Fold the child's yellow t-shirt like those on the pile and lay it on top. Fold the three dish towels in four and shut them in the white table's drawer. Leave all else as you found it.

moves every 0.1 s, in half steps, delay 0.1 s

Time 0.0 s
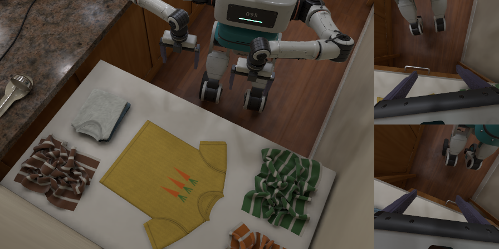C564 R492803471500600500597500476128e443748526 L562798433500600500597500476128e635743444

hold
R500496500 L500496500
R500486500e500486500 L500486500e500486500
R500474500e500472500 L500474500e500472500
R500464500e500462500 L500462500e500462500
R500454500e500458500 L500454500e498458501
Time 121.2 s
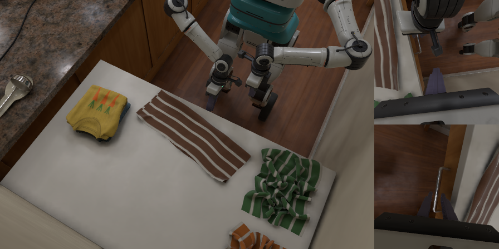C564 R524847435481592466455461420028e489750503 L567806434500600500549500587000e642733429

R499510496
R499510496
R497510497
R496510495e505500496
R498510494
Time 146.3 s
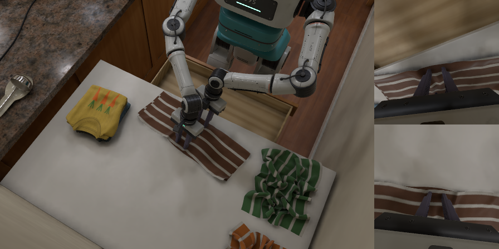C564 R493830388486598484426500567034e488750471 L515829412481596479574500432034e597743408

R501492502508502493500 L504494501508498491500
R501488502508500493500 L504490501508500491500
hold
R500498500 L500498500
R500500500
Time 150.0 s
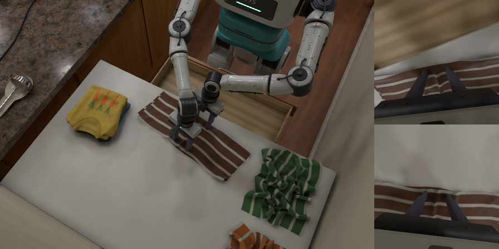C564 R493830388490599489426500568061e493750469 L515830412486598485574500433055e595744409

L499510498500500500497
R500512500500500500497
L500510500500500500497
R500510500500500500497
L502510499502500499497
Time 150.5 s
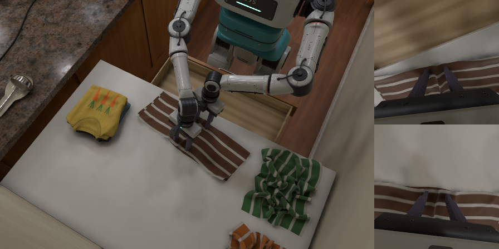C564 R494830388490599489426500567053e493750469 L515830412486598484574500433049e595743409

R498512501500500500497
L501510498500500500497
R500510500502500499497
L500510500502500499497
R500512500499500498497
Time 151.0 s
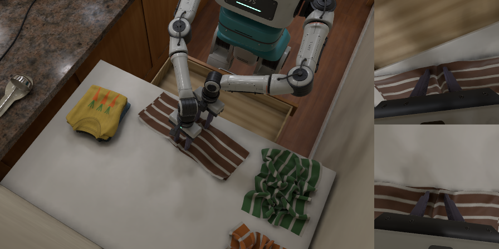C564 R493830388490599489426500567048e493750469 L515830412486598485574500433041e595744409

L500510500500500500497
R498512501500502500497
L500512500502500499497
R500512500502500499497
L502510499500500500497
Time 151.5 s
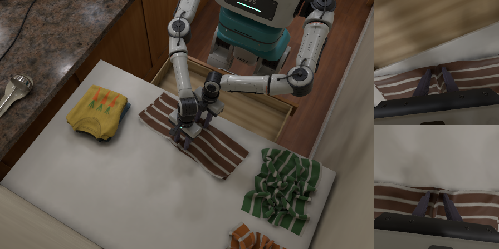C564 R493830388490599489426500568040e493750469 L515830412486598485574500433036e595744409

R500512500500500500497
L500510500502500499497
R500512500500500500497
L500512500500500500497
R500512500500500500497
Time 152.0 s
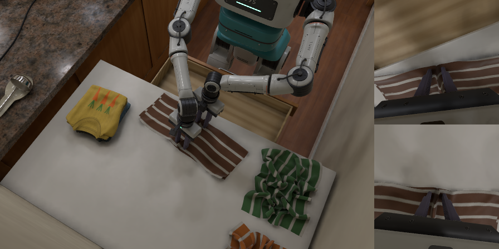C564 R493830388490599489426500568035e493750469 L515830412486598485574500433029e595744409

L500512500502500499497
R500512500502500499497
L502512499500500500497
R500514500500500500497 L502512499500500500500
L500512500502500499497
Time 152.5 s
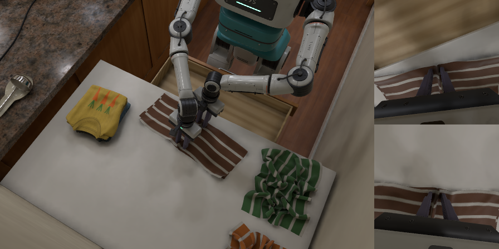C564 R493830388490599489426500567028e493750469 L515830412486598484574500433024e595744409

R498512501500500500497
L500512500500500500497
R500514500502500499497
L500512500502500499497
R501512502500500500497
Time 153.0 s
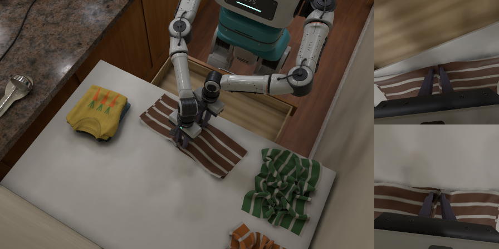C564 R493830388490599489426500567024e494750468 L515830412486598485574500433018e595744409

L500512500502500499497
R498512501500500500497
L500512500500500500497
R498514501502502499497
L500512500500500500497
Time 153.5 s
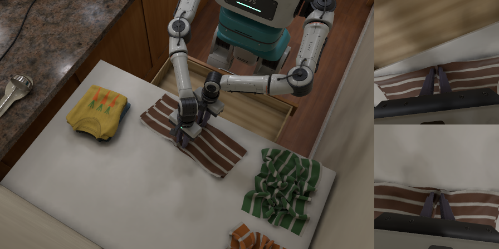C564 R493830388490599489426500568017e493750469 L515830412486598484574500433015e595744409

R500512500500500500497
L500514500502500499497
R498512501500500500497
L502512499502500499497
R500514500502500499497
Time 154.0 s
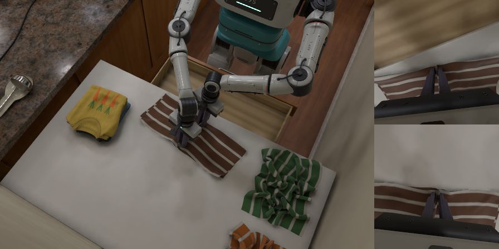C564 R493830388490599488426500567014e493750469 L515830412486598485574500433009e595744409

L500512500500500500497
R500512500500500500497
hold
R498512501500500500497
hold
